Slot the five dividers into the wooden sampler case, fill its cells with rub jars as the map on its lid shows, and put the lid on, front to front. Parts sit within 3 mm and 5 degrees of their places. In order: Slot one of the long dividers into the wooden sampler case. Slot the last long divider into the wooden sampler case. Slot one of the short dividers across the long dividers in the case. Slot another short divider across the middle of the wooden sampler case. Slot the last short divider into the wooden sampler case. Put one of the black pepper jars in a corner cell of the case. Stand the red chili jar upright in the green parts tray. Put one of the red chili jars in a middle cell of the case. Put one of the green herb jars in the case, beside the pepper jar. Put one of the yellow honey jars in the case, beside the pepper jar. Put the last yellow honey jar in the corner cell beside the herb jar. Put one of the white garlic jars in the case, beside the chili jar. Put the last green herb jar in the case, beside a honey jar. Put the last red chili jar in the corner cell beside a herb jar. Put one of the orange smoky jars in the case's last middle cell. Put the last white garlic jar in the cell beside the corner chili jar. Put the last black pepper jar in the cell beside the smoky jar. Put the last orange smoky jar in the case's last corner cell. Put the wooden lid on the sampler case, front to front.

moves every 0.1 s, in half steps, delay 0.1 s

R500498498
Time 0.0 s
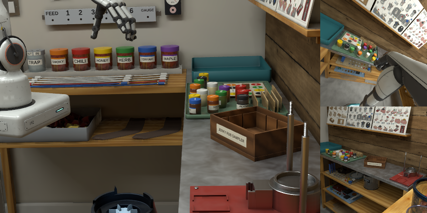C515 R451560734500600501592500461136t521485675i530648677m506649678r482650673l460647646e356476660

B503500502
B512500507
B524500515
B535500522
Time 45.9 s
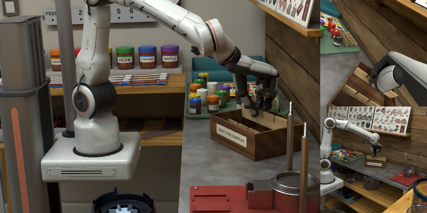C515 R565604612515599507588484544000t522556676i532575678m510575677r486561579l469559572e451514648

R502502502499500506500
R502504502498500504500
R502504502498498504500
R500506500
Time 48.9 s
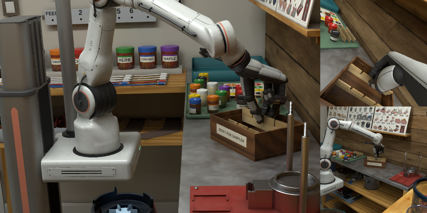C515 R568606606511599505589488545002t521553677i534576678m509577678r486557590l470556582e456515644

Rt503526490i497487495m499489494r500501497l500501497
Rt504533485i496483492m499486492r500500496l501501496
R498498502500500498500t504532486i496483493r500501496
R498504502501500496500m499486493r500501496l501501497
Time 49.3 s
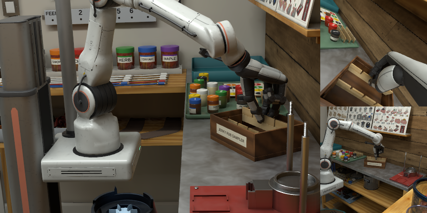C515 R568607606511599505589488545000t521556676i533575678m509575677r486558586l470557578e456515644

R500510502i496483493r500501496l500501497
R500518502r500501496l500501497
R500522502t504532486r499501496l500501497
R500524502
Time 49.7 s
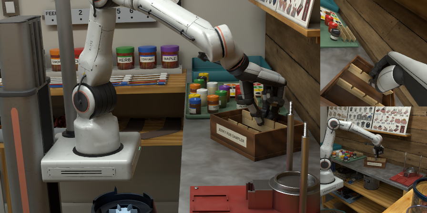C515 R568610606512599505588487545000t521556676i533575678m509575677r486559582l469558574e457515643

R500522502r499502498l500501498
R500516502
R500510500
R500506502
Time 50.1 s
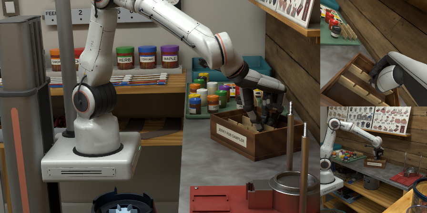C515 R568614606512599505588487545000t521556676i533575678m509575677r485561580l469559572e458516642

R500502502
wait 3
R500500502t502517494i498491497m499493497
Rt500501500i500499500m500499500
R500498502t500499500i500501500m500501500
R500496502t500499500i500502500m500502500
R500486500t500499499i500502499m500502499
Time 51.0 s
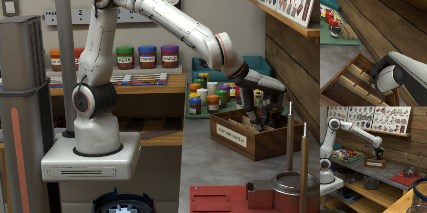C515 R568614606512599505588487545002t521553677i533576678m509576677r485561580l469559572e458516642

R500472500t500499500i500503500m500503500
R498448504500502500500t500494499i500508500m500508500r500499502l501497503
R500432512t500493500m500507501r500497509l500498504
R504442545499506504500t500496500m500506501r500499507l501497508
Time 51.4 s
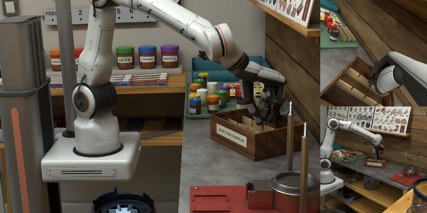C515 R568604607513599505589486544014t521548676i533583678m509583677r486559583l469557575e455515645

R508464582499510506500r500499504l500500505
R509482604497514508500i500501500r500500503l501499503
R509494608497514508500r500500503l501500502
R510498610497514506500r500500503l501500502
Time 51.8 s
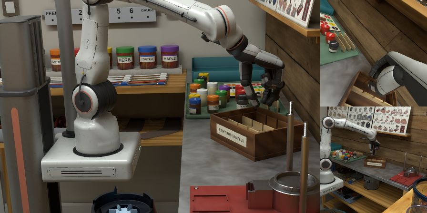C515 R570599624508600503593492536017t521547676i533585678m509586678r486558588l469556580e449513652

R510498610498514502500r500500503l501500502
R508496610500514500500l500500503
R508498610500514498500r500499502
R508500610501516496500r500499502
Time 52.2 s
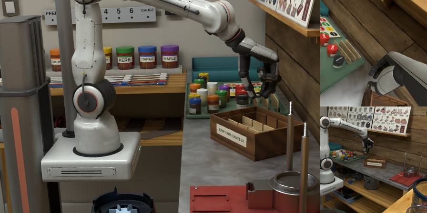C515 R572599651506600501597494525017t521547676i533585678m509586678r486558592l469556584e439512657

R509498608501514494500l501499501
R506498599501512490500
R505498591502512488500
R504500581502512488500
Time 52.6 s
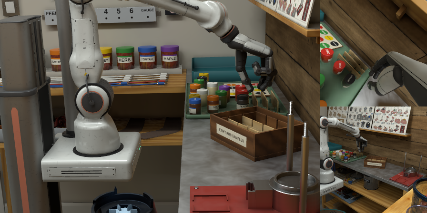C515 R574599673511599500598489515017t521547676i533585678m509586678r486557593l470555585e435512657

R503500571503510488500
R502500565503508488500
R502500563502508488500
R502500563502508488500
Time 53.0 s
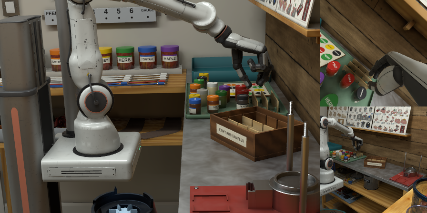C515 R576599689520598499598480508017t521547676i533585678m509586678r486557593l470555585e435512656

R502500561502508486500
R504500561502510486500
R504504565502510486500
R503506569502510486500
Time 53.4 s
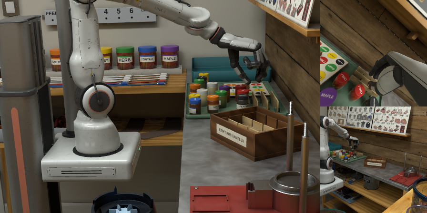C515 R577599703529596498596471501017t521547676i533585678m509586678r486557593l470555585e438512657

R502514561502508486500
R503524541503504490500
R502528518
R499522504502500498500
